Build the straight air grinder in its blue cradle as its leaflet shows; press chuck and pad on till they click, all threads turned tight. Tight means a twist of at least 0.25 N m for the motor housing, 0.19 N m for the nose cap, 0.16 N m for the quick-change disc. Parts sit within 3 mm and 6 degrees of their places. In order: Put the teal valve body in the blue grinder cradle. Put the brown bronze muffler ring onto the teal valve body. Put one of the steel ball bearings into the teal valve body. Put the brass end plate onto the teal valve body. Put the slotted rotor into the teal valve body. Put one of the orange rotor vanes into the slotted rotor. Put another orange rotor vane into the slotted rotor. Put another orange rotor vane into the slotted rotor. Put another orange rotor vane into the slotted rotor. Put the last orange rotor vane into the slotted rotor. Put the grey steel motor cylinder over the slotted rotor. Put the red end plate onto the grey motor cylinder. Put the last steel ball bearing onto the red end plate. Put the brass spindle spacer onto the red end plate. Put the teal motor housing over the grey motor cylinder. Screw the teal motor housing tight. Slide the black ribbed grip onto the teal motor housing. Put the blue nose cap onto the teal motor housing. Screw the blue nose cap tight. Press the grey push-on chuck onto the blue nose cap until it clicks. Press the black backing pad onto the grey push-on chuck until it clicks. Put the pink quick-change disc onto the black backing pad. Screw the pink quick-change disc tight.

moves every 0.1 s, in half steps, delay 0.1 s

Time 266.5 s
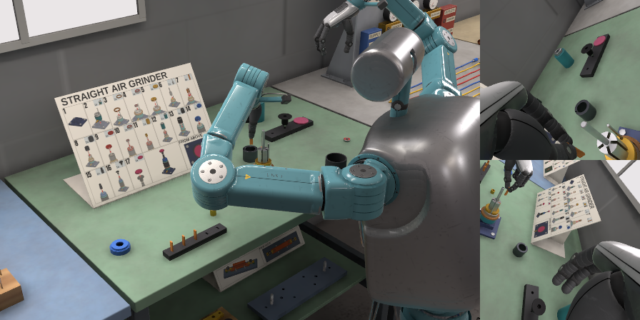C529 R568643681500600500402500482057t515511624i524582625m506583625e644643683 L508674607499600507515507401000t515459624i517447625m506455563e484659520

L517506501502496499500
L504502501
hold
hold
L498502499499504498500
L498504499497506497500
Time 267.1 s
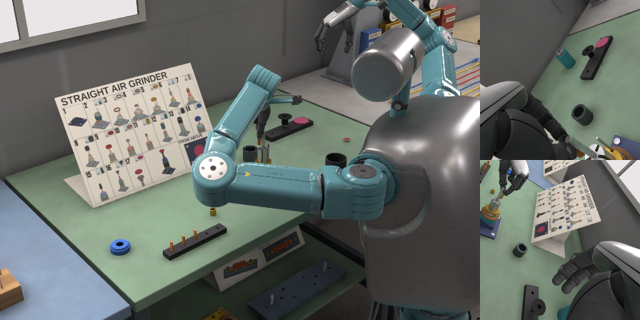C529 R568643681500600500402500482057t515511624i524582625m506583625e644643683 L510675608499600508516508402000t515459624i517447625m506455563e484660521

L496504499497506497500
L498506499497506497500
L498510499
L499512498
L500512500
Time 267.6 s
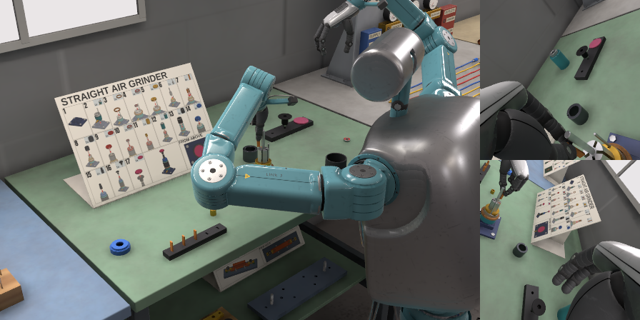C529 R568643681500600500402500482057t515511624i524582625m506583625e644643683 L510677607502600506512505401000t515459624i517447625m506455563e484661520

L500510500
L500506500
hold
hold
L501508502
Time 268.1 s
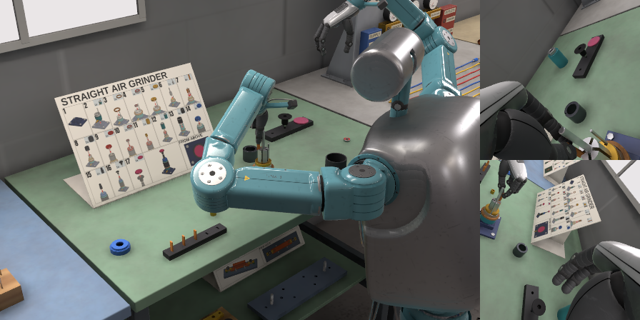C529 R568643681500600500402500482057t515511624i524582625m506583625e644643683 L510679607502600506512505401000t515459624i517447625m506455563e484662520

L502514501
L502516501
L502516499
L502514499
L502510499
